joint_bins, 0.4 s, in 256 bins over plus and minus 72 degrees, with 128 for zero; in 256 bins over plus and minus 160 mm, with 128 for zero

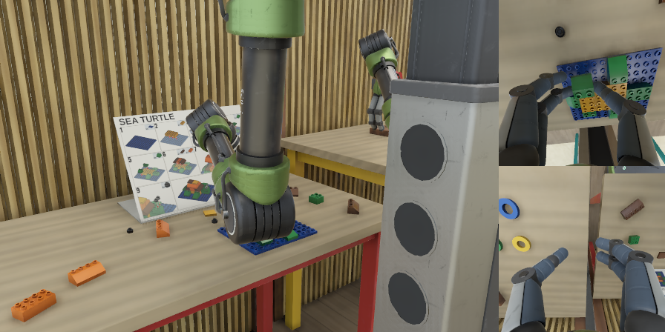R joints 12 19 118 -37 -110 -141, 513 -380 221, -1 0 -100, -30 95 0, 41, tips 0 -30 145, 12 29 147, -12 29 147. L joints -4 0 113 42 -106 106, 445 124 62, 0 1 -100, -5 -100 -1, 31, tips 0 24 147, 12 -30 147, -12 -18 147. Torso joints 581. Base. Camera -451 475 438, 88 -38 -27, -40 -92 -1

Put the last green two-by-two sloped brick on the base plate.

128 128 128 128 128 128 84 128 128 128 128 128 128 128 128 128 128 128 127 128 128 128 32 128 128 128 128 128 128 128 128 128 128 128 128 128
